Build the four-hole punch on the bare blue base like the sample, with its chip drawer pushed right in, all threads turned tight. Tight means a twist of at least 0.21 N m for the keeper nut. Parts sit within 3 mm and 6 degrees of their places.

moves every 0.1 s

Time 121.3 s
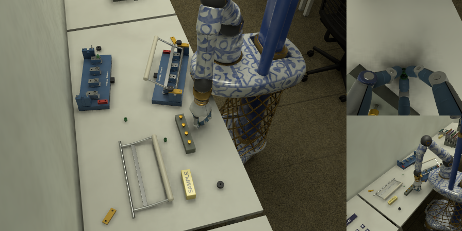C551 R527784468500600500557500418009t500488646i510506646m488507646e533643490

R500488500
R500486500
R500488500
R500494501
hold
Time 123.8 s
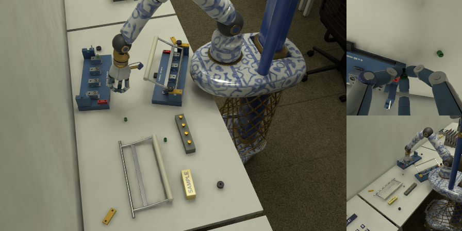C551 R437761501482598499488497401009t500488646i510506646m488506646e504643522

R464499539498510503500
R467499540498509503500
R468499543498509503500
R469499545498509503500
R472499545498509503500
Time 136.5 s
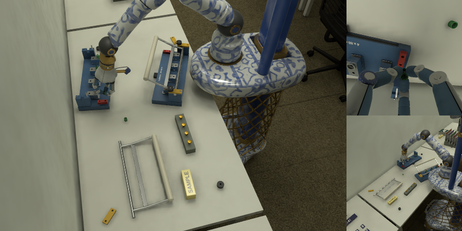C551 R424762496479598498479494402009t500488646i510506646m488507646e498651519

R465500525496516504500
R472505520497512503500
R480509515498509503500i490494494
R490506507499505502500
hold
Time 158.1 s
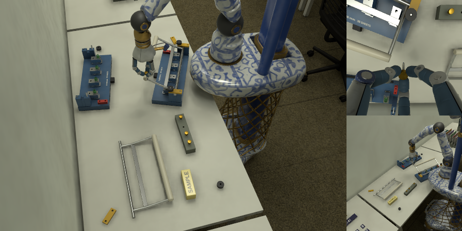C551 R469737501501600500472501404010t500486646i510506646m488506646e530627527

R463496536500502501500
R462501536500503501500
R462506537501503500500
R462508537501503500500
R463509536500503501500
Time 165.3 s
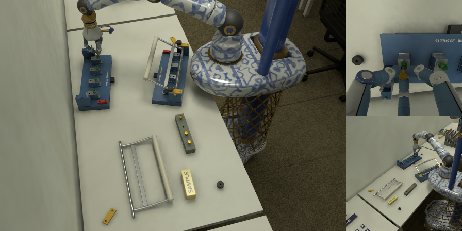C551 R405763565500600501457501410010t500485646i510506646m488506646e481674551

R502496500499500500500
R503498500
R502501500
R501503500t500510495i492493495m510493494
R501505500t500508496i494494497m508494496
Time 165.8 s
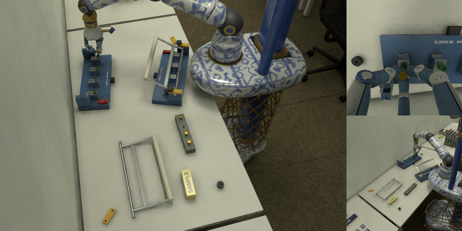C551 R406763565500600500457500410010t500485646i510506646m488506646e482673551

R501504500
R500504500t500509495i492494495m509494495
R500504500t500510495i490493494m510493494
Rt500511494i488492493m511492493
hold
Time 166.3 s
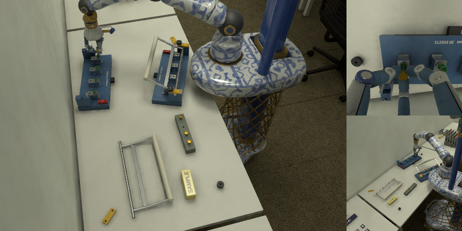C551 R406764565500600500457500410010t500486645i510506646m488506646e481673551

Rt500511495i489492494
R500502500
R500497500
R500490500
R500485500t500510495i491493494m509494495
R500484500t500508496i493495496m507495497
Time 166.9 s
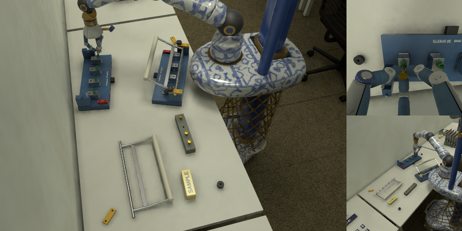C551 R406760565500600500457500410010t500485646i510506646m488506646e482672551

R499486500
R499487500
R499490500m508494496
R500493500
hold
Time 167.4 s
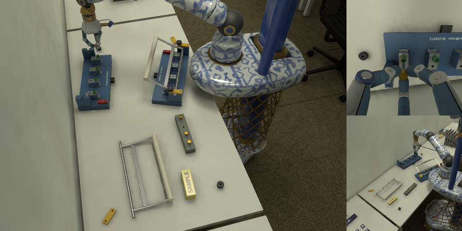C551 R406754565500600500457500410011t500485646i510506646m488506646e483670551

hold
R500500500
hold
R500501500
R499506500
R497512499501500500500
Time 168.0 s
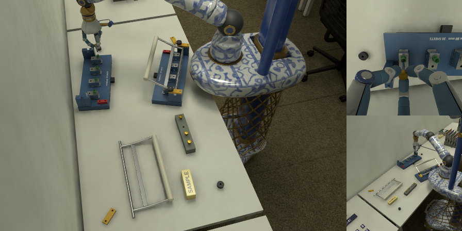C551 R406755565500600500457500410011t500485646i510506646m488506646e483670551

R497514499
R499514500
R500513500
R499512500
R500510500
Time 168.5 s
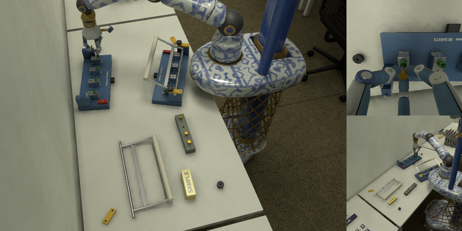C551 R405763565500600501457501410011t500485646i510506646m488506646e481675551

R500507500
R500504500
hold
hold
hold
hold
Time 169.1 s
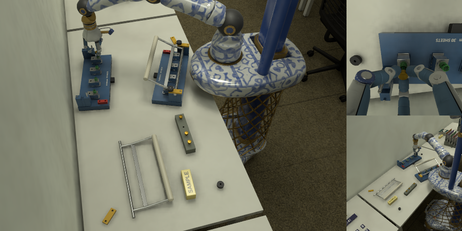C551 R405765565500600501457501410011t500485646i510506646m488506647e480676551

R500503500
R501506500t499508497m509495495
R501508500
R501507500
R500504500
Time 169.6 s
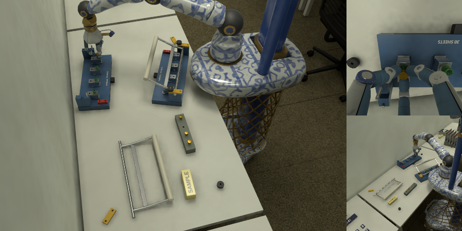C551 R405768565500600501457501410011t500485646i511506647m488507646e480677551

hold
hold
Rt500506497i494496497m506496496
Rt500502499i498499499m502498499
Rt500499500i501500500m499500500
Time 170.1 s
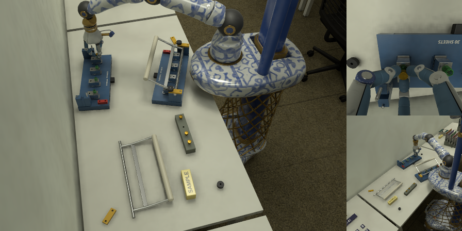C551 R405768565500600501457501410012t500485646i511506647m488507646e480677551

Rt500499500i501501500m499501500
Rt500498500i502501500m499501500
Rt500498500i502501500m498501500
Rt500494500i506503500m495503500
Rt500495500i506504500m495503500
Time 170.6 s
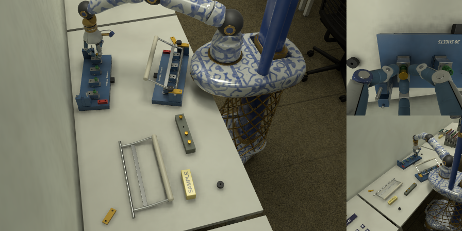C551 R405768565500600501457501410021t500480646i515509647m484509647e480677551

Rt500497500i505503500
hold
R501499500
R501492500
R500484500
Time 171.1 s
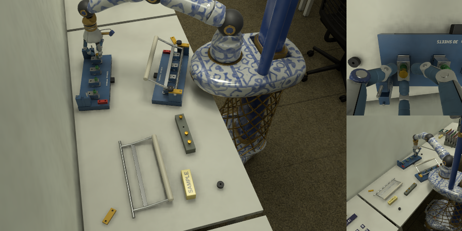C551 R405766565500600501457501410027t500478647i519511647m481511647e480676551

R500480500e502492496
R500481500
R500489500
hold
hold
hold
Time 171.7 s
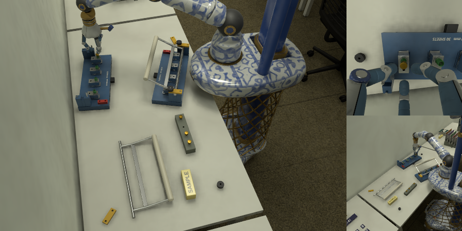C551 R405760565500600501457501410027t500478647i519511647m481511647e481673550

R503501501t500497500i502501500m498501500
R506503501t500496500i504502500m496502500
R505505501
R503507500
R501509500
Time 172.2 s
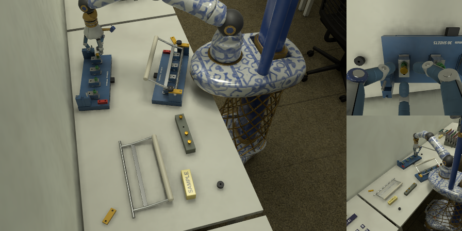C551 R407762565500600501457501410035t500474647i522513647m478513647e482671550

R500510500
R500510500
R500508500
R500504500
hold
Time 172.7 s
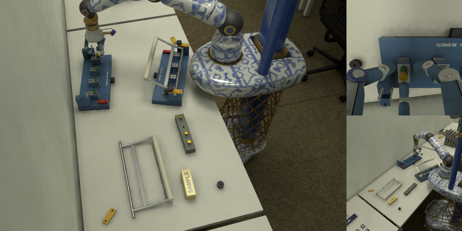C551 R407766565500600501457501410036t500474647i523513647m477513647e481674550

hold
Rt500503500i497498500m503499500
Rt500505500i495497500m505498500
Rt500505500
Rt500505500i495497500m505497500
Rt500505500i495497500m505497500
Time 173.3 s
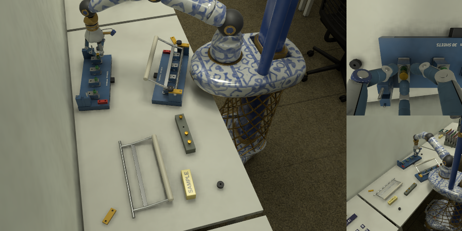C551 R407766565500600501457501410024t500481647i517510647m483510647e481674550

Rt500505500i495497500
Rt500505500i494497499m500500499
Rt500505500i494497499m500500499
Rt500505500i495497499
Rt500505500i496497500
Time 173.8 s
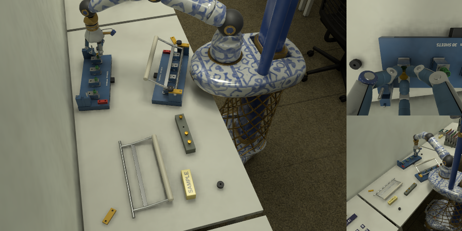C551 R407766565500600501457501410013t500488647i509506646m483510647e481674550

Rt500505500i496498500
Rt500500499i496498500
Rt500502498i497499498m504497498
Rt500505497i494497496m509495496
Rt500508496i490495493m512493494
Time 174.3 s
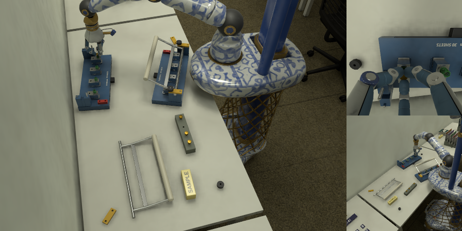C551 R407766565500600501457501410008t500491645i507504646m484510646e481674550

Rt500506497i492496495m510494495
R500501500t500503499i496498498m505497498
R499502500t500503499i496497498m504498499
R497502501t500504499i495496497m505497498
R497502501t500504498i494495496m506497497
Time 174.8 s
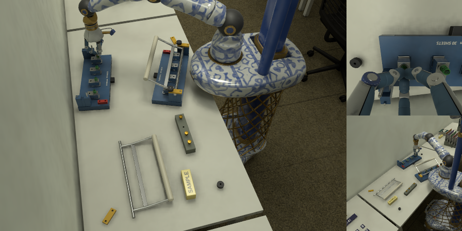C551 R406766565500600501457501410002t500493645i505505645m488507645e481674550

R497503500t500505497i493494495m506496496
R498505500
R498507501
Rm506497497
R499507501
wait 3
Rt500503499i494495497m504497498
Rt500496500i502500499m499500500
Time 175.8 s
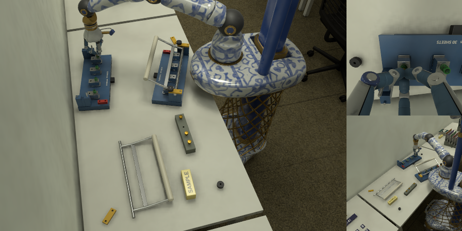C551 R405766565500600501457501410002t500493644i505505645m488507644e480676550

Rt500488502i511505502m494503502
Rt500485502i514506502m493504502
Rt500485503i514507503m492505503
Rm495503502
Rt500498501i503502501m498501501
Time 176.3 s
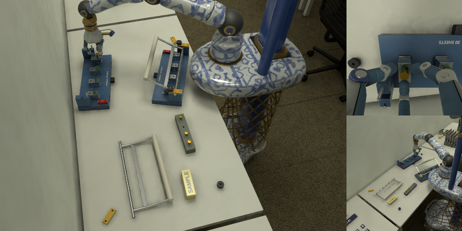C551 R405768565500600501457501410029t500477647i519511646m481511646e480677550

Rt500501500i499500500
R500495500i499499500
R500487500
R500482500
R500480500
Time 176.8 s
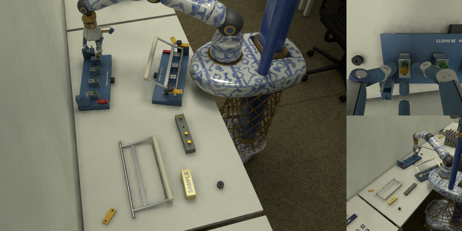C551 R405763565500600501457501410029t500478647i519511647m480511647e481674550

R500485500499500500500
R500493500
hold
hold
R510499479500496500500t500496500i503502500m497502500
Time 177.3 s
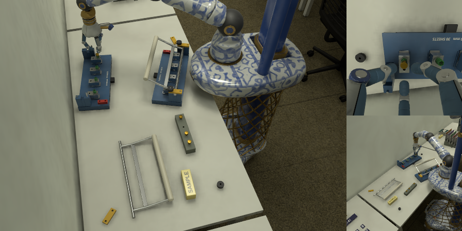C551 R405759565500600500457500410029t500478647i519511647m480511647e482672551

R519499459500492500500
R524498452501491500500t500497500
R525499454500490500500
R526499455500490499500
R528499455500490499500
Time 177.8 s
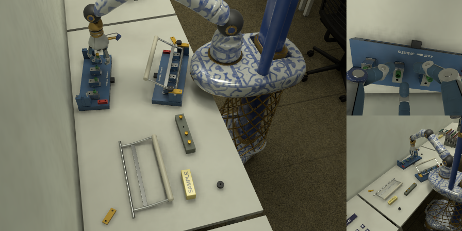C551 R417759541500600500474500404036t500474647i522513647m478513647e490657539

R529499456500490500500
R531498458500490500500
R532498459500490499500
R533499460500490499500
R535499461500489499500
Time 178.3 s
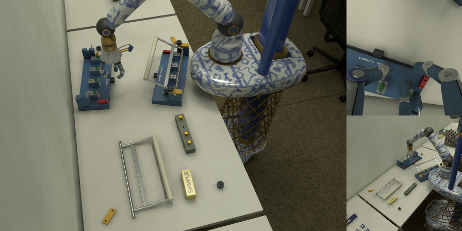C551 R435758517499600501493501400036t500474647i522513647m478513647e499646529

R537499463500489499500
R538499465499490499500e520487484
R539499466499489499500e520487485
R541499467500489499500e519488488
R542500469500489500500
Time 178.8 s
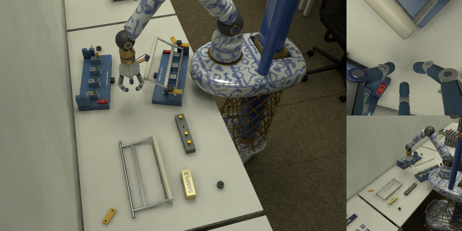C551 R456758497500600500514500401036t500474647i522513647m478513647e511639521

R542501470500489500500
R543502472500489499500
R544505474500489499500
R546507476500488499500
R546508478500488499500
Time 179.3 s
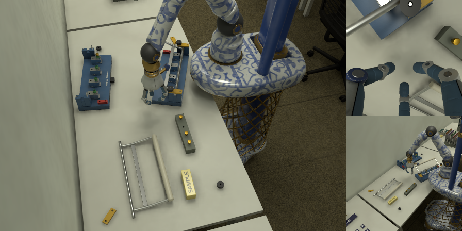C551 R481760482500600500536501407036t500474647i522513647m478513647e521634516

R546509480500488500500
R544511483500488500500
R541512486500489499500
R533514490500492499500
R524515493500494499500
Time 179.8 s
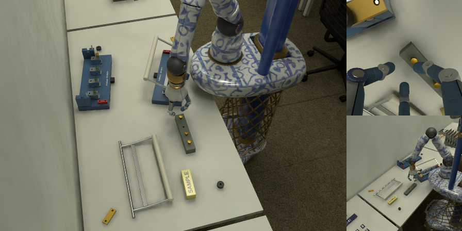C551 R504766473499600501554501416036t500474647i522513647m478513647e527634508

R514510496
R504503499499499500500
hold
hold
R500509500
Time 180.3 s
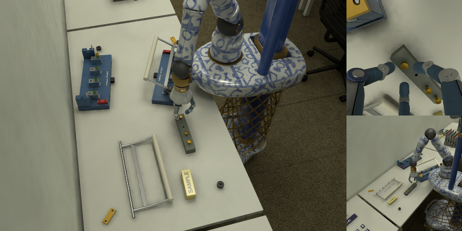C551 R507769472500600500557500418036t500474647i522513647m478513647e527635506

R500517501
R500517501
R500512501
R500506500
hold
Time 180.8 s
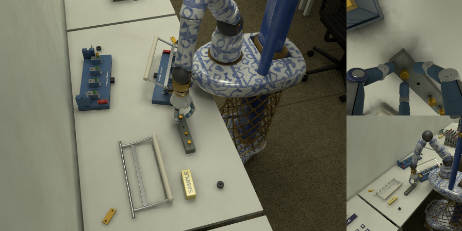C551 R507776472500600500557500418036t500474647i522513647m478513647e524639502

R500500500
hold
Rt500503500i497499500m503498500
Rt500505500i495498500m505497500
Rt500505500
Rt500505500i496497500m505497500
